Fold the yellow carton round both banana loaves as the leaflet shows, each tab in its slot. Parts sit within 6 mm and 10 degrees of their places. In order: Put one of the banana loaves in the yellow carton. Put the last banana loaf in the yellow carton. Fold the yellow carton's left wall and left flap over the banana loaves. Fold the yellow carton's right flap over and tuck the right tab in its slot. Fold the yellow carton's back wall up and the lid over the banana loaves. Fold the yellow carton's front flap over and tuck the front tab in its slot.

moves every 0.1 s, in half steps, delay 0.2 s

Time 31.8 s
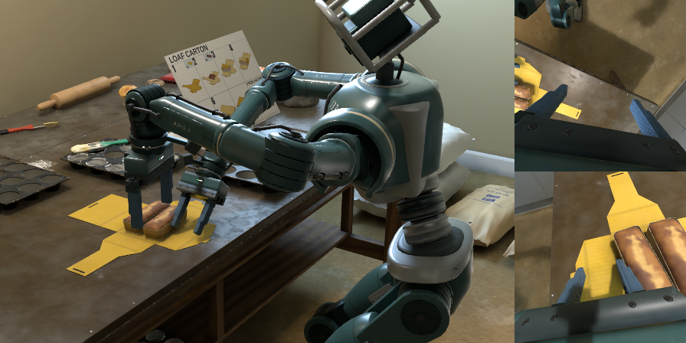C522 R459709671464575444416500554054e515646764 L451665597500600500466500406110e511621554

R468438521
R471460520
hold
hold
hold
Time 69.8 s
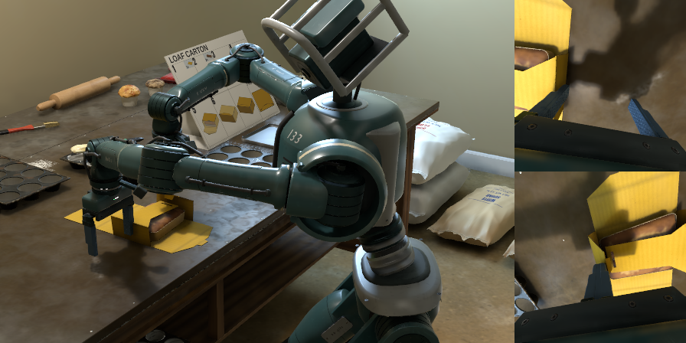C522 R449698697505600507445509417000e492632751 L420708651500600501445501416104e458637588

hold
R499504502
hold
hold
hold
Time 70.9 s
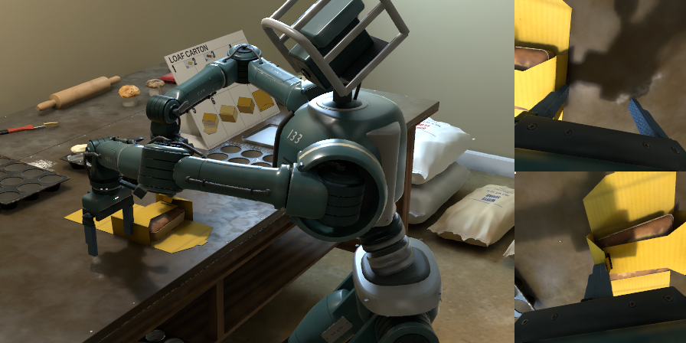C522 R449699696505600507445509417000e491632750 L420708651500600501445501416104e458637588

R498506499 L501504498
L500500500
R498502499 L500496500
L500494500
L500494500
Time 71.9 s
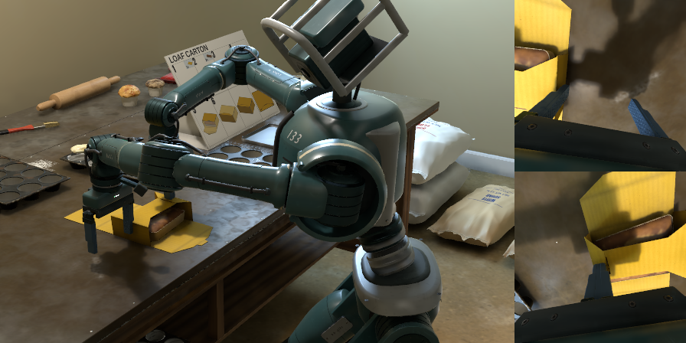C522 R448700695506599509445511417000e489632749 L419707650499600499446498416104e458636588

hold
R499500502
R499496502497500501500
R500494500496500503500
R502494501496500503500
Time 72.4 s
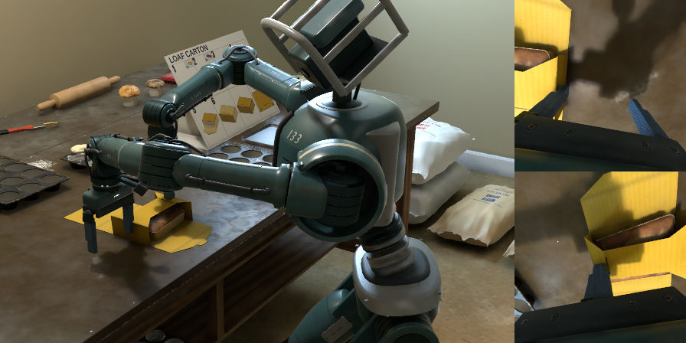C522 R448700695506599509445511417000e489632749 L419707650499600499445499416104e458636588

R502494501
R500494500497500501500
hold
hold
hold
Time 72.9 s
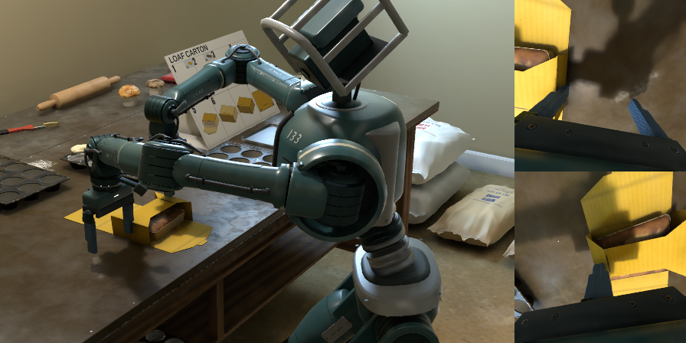C522 R448698695505600507445508417000e491632750 L419706650499600499445499416104e458636588

L500508500
L502514501
L503512504
L504510505
L503510506
L504508505
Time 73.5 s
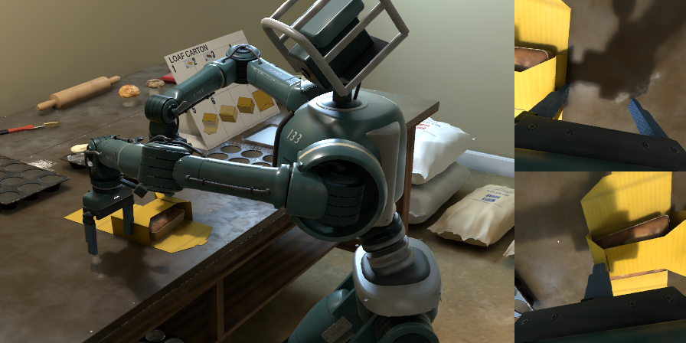C522 R448698695505600507445508417000e491632750 L420707651499600500445500416104e458637588

L502500501
L500494500e502490505
L500492500e502488505
hold
L500498500
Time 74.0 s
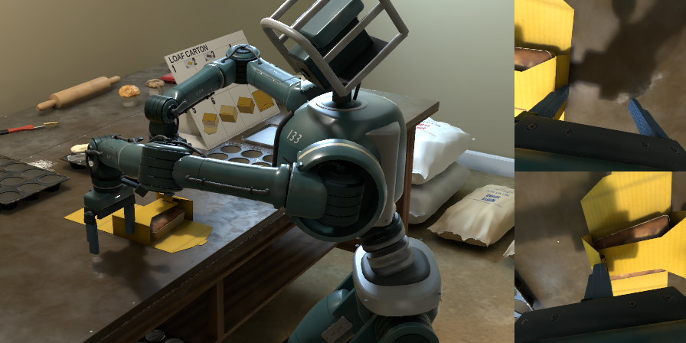C522 R448698695505600507445508417000e491632750 L420707651499600499446499416104e459636589

hold
hold
R498502499
R498504499
R498508499
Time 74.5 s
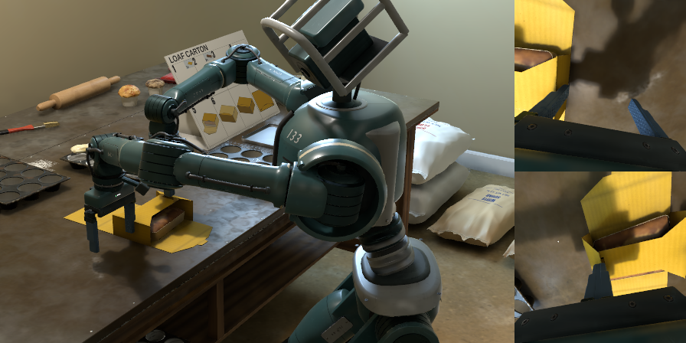C522 R448698695505600507445508417000e491632750 L420707651499600499445499416104e459635589

R498510499
R498510499504500497500
R498508499506500497500
hold
R500506500503500499500
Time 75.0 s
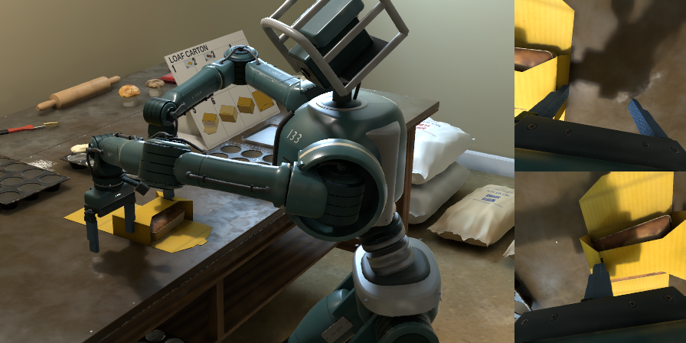C522 R448700695506599509445511417000e489632749 L420707651499600499445499416104e459635589

hold
hold
hold
hold
R502500501
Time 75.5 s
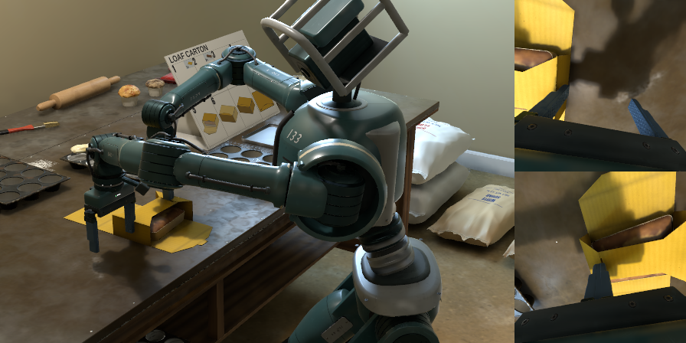C522 R448700694507599510445512417000e489632748 L420707651499600499445499416104e459635589

R501496503497500501500
R501494503496500503500
R500492500495500504500
R501492498
R500494500
hold
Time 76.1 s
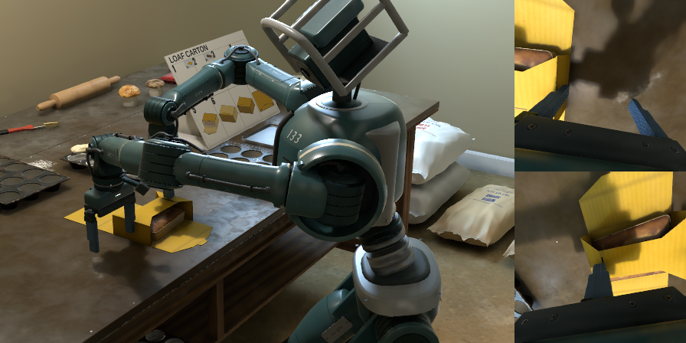C522 R448699695505600508445509417000e490632750 L420707651499600499445499416104e459635589

hold
hold
R500482500
R502464501497498501500e510482503
R506452510491498504500
R511452517486500508500
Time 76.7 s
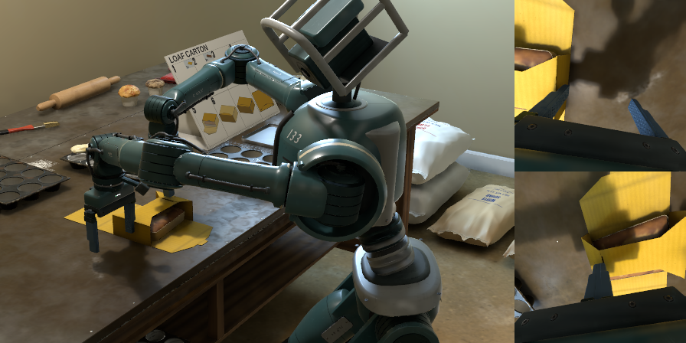C522 R448696695505600507445509417000e491630750 L420707651499600499445499416104e459635589

R510468515489502508500
hold
hold
hold
R476500507500516500500 L497496496
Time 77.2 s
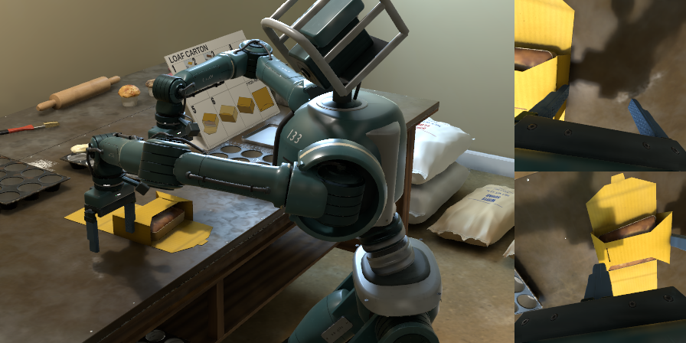C522 R449688697500600500444500417000e498630755 L420707651499600499445499416104e459635589

R451498514500536500500 L492488489
R425498521500554500500 L482472474
R411498524500564500500 L476456464
R403498527500570500500e459492466 L483440473
R401498528499572502500e456490460 L492432486
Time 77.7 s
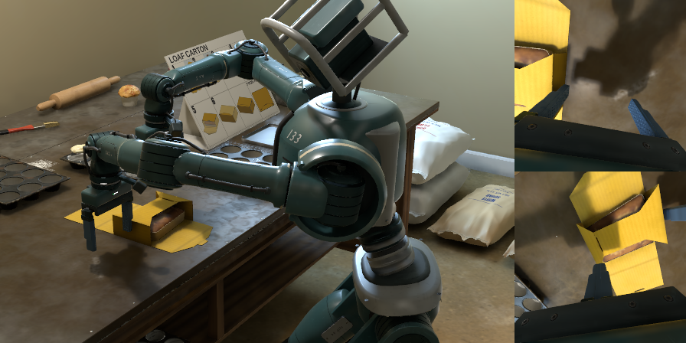C522 R438688700500600500424500435000e492629750 L418703648499600499445499416104e458633585

R401498528499572502500 L499428497
R403498527499570502500 L503432499500504500460
R402500529502572501500 L522446505499518497460e509468496
R403504527502572501500 L543466510499534497460e507472492
R410516526499568502500 L566486518499548497460e504480489
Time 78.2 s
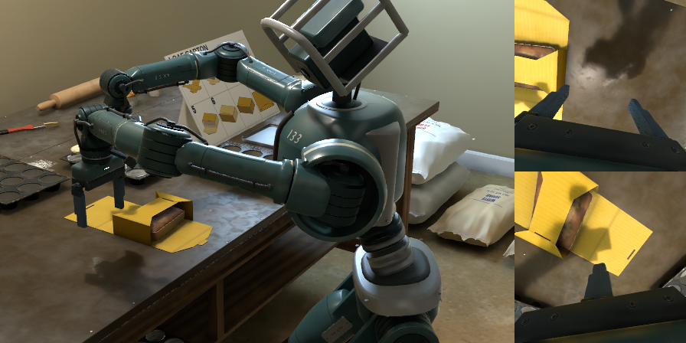C522 R413688707500600500400500494000e479629738 L417685645499600499444499417095e460625583

R419526524501564503500 L578496520497558496460e505484487
R435536519501554503500 L589504521497564496460
R456540510501544503500 L595508522500568496460
R477530508501528503500 L597512523501570494460
R491514504 L598512524499570493460
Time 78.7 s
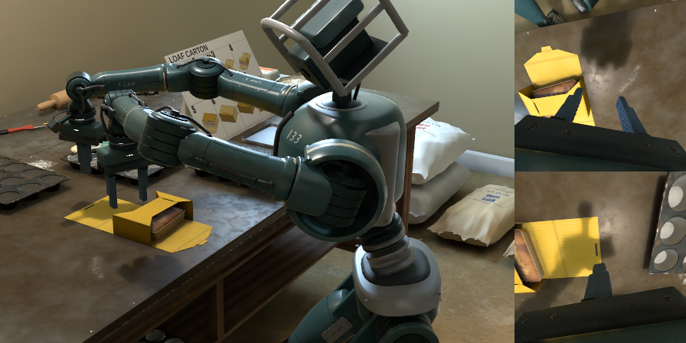C522 R393693713500600500412500548000e467636720 L436683650501600498411500453050e461621580

L598514524499570493463e501500514
L599516522501572494500
L593524521501572494500
L589536521502570492500
L570542518504560493500
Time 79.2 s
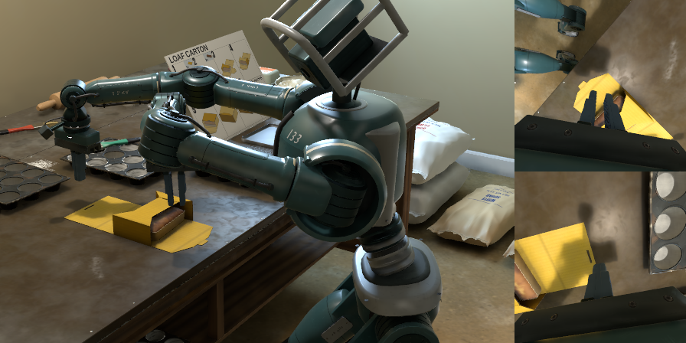C522 R391696714499600501416498555000e467637718 L461687656504600496401505516005e461623584

L547544510503546495500
L522530505501526498500
L510514503
L502502501
hold
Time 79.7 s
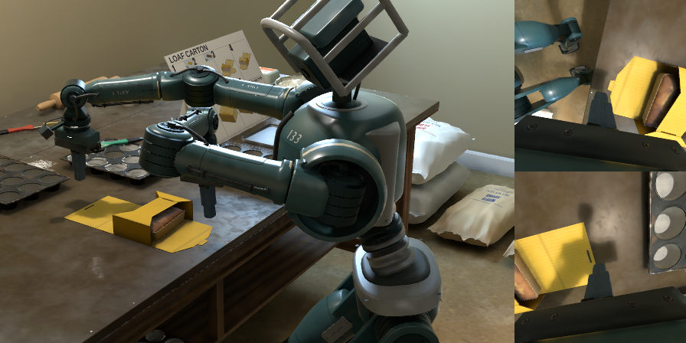C522 R391696714499600501416498555000e467637718 L474696659507600495417508555000e460629588

hold
hold
R496536503 L498536499e498512504
R495570504 L498572499e496528507
R496582503 L500582500
R499564502500498500500 L500564500
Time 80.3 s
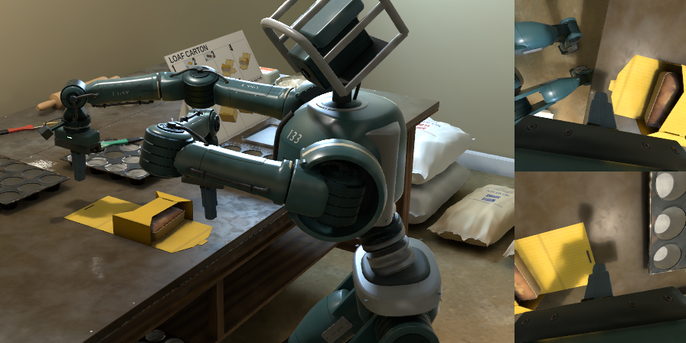C522 R390700714498600501416498555000e466641717 L474701659506600495416508554000e459632589

R500544500 L500544500
R500530500 L500530500
R498520499 L500520500
R500514500 L500518500
R498514499
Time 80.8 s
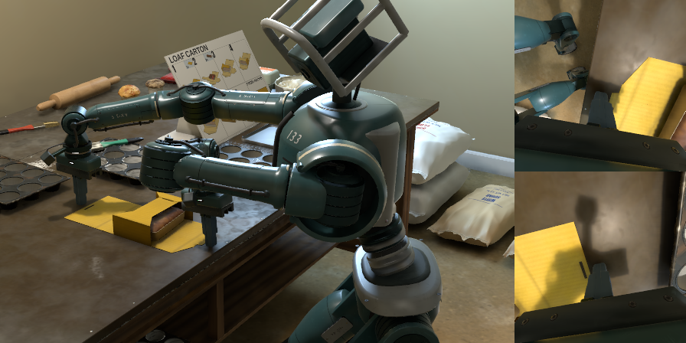C522 R390713714499600501416499554000e465647715 L474713659506600495416508554000e459637590

L500518500499500497500
hold
hold
R501508498 L499512502
R504502497 L495506504
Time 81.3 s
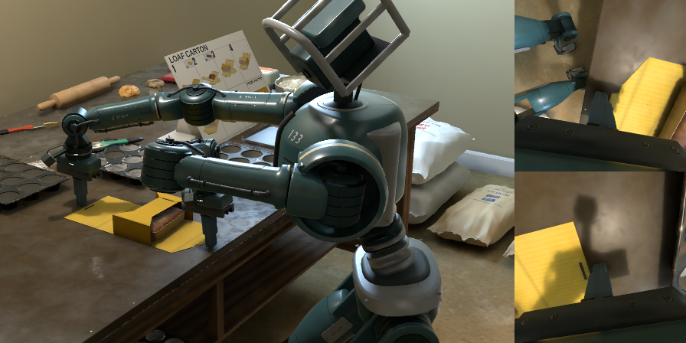C522 R390713714498600501416498554000e465648715 L474713659506600495416508554000e459637590

R508502493 L489504508
R515502490 L485506510
R511502492 L486506508
hold
hold
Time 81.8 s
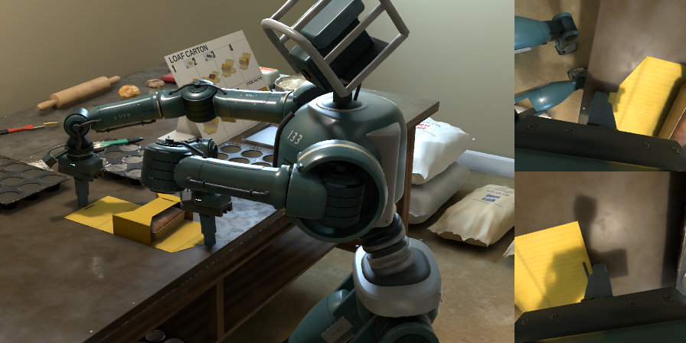C522 R392713713498600501416498554000e467646720 L473713660508600494416509554000e459638591

R503502499
R504502497
R504502497
hold
hold
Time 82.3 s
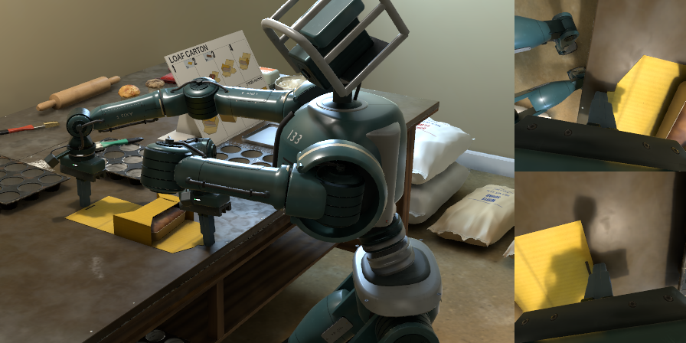C522 R393713713498600501416498554000e467645721 L473713660508600494417510554000e459638591

R505502496
R506502494
hold
hold
R503496495
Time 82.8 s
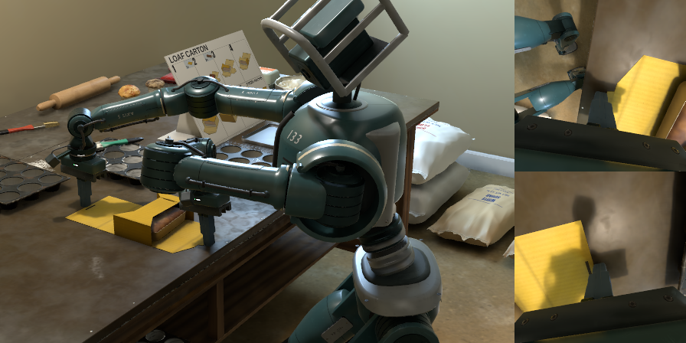C522 R393713713498600502416497554000e468645722 L473713660508600494417510554000e459638591

R503490495
R503482495
R506478494
R508470493
R511462492
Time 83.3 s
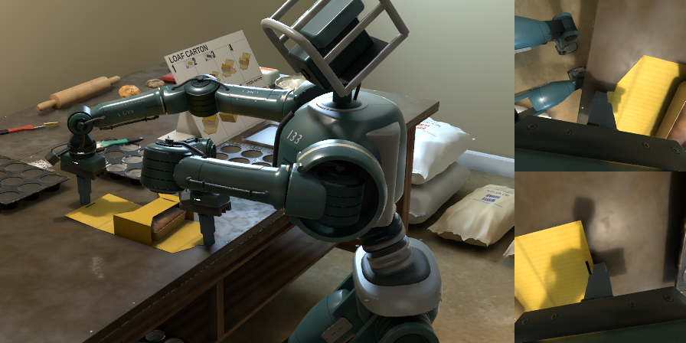C522 R393711713498600501416497554000e468643722 L473713660508600494417510554000e459638591

R515456490
R519454485
R527452480
R533452477
R540456472e521462528
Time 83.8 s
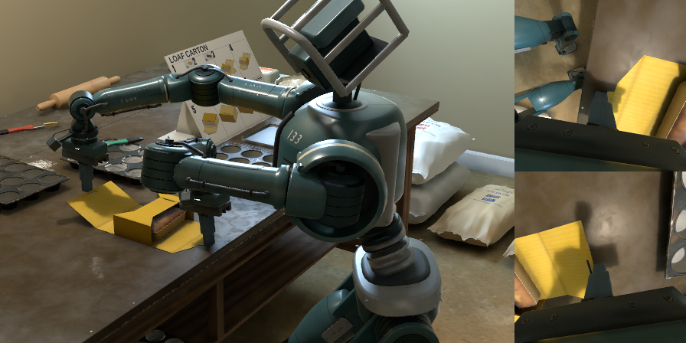C522 R396700711498600501416498554000e471636727 L473713660508600494417510554000e459638591

R543464471499500497540
R532480479499500497540
R517494489498500499540
R507500495498500499540
R507500495500500500540
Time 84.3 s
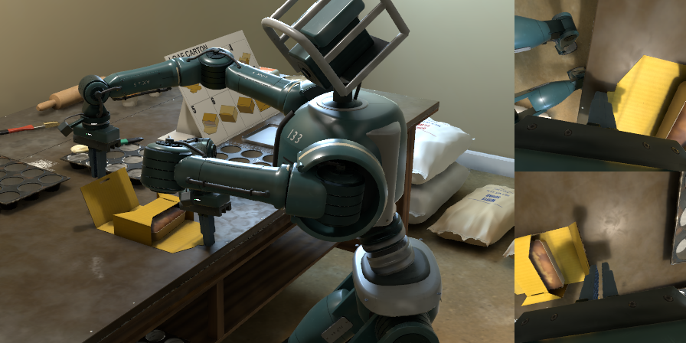C522 R405691705499600501416498554017e475629733 L473713660508600494417510554000e459638591

R507500495500500500540
R507502495500500500540
R506502497500500500540
R506502497500500500540
R507502495500500500537
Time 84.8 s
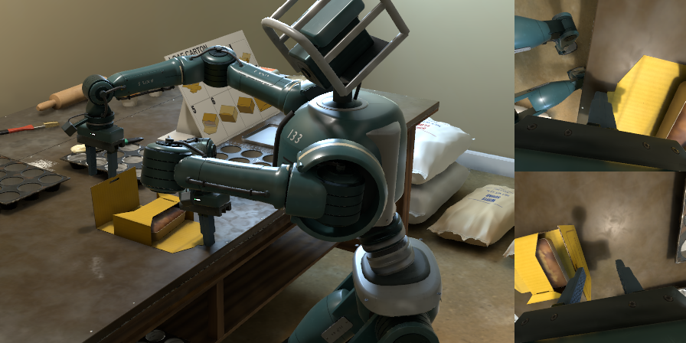C522 R407690703499600501416498554062e476629734 L473713660508600494417510554000e459638591

R507502495
R507500495
R504504497
R494526503
R483548511
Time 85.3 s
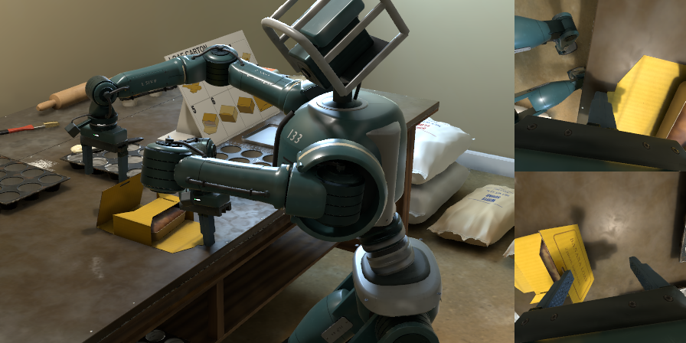C522 R410690702498600501416498554104e477629735 L473713660508600494417510554000e459638591

R475556516
R476550514500500500500
R480554512
R483564511
R485558510
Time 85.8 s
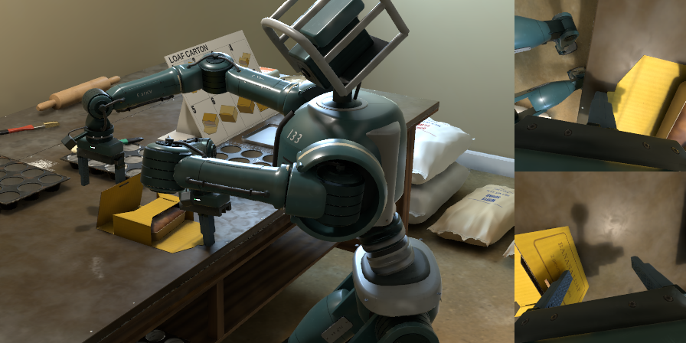C522 R405701704499600501416499554104e474635732 L473713660508600494417510554000e459638591

R486542508
R493526505
R499520502
R507512495
R515506490
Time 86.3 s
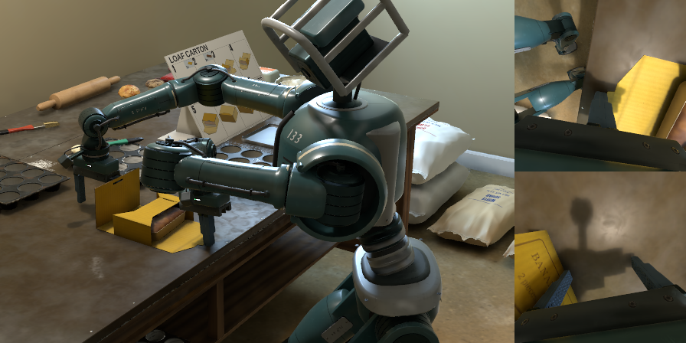C522 R403712706499600501416499554104e472641730 L473713660508600494417510554000e459638591

R514500492
hold
hold
hold
R504498493
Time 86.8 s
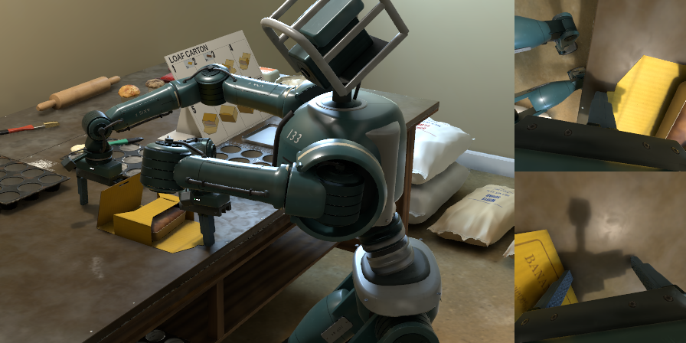C522 R404713706497600502416497555102e473640732 L473713660508600494417510554000e459638591

R504492493
R504488493
R506486494
R508482493
R511478492
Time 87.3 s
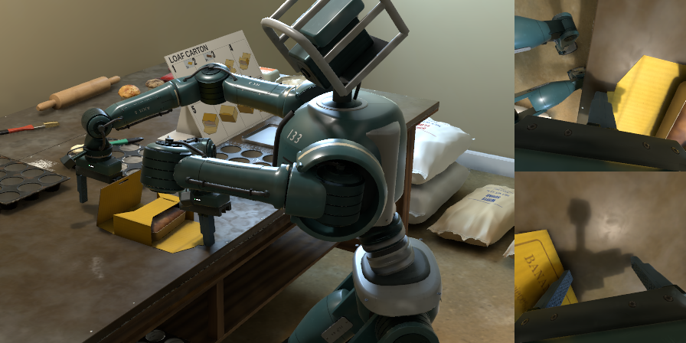C522 R404711706498600502416497554103e473639732 L473713660508600494417510554000e459638591

R513478489
R517478486
R520480484e508480507
R523482483
R526486482
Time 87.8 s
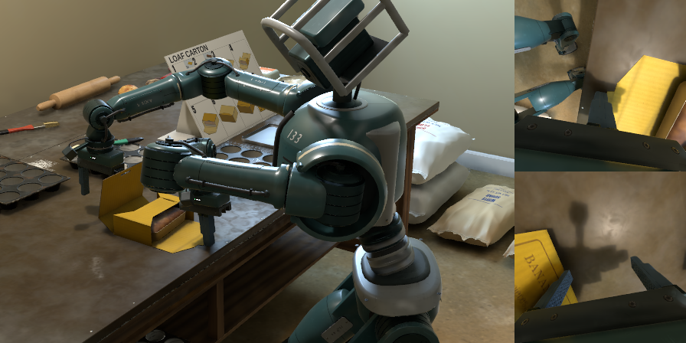C522 R406704704498600501416497555103e475635734 L473713660508600494417510554000e459638591

R527490480
R526502482
R519514485
R515526490
R508524493
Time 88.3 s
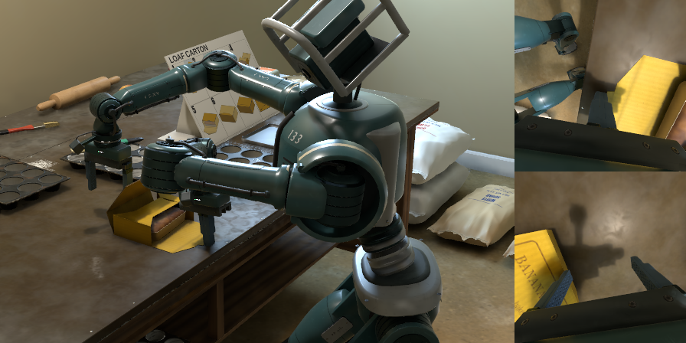C522 R412702700499600501416499554104e477633736 L473713660508600494417509554000e459638591

R506520497
R504516497
R500516500
R499518502
hold
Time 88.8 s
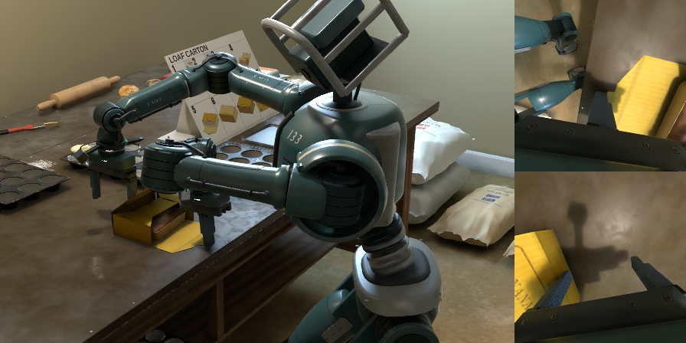C522 R414706699499600501416499554104e477634736 L473713660508600494417510554000e459638591

R500512500
hold
hold
hold
L490504506497500494500
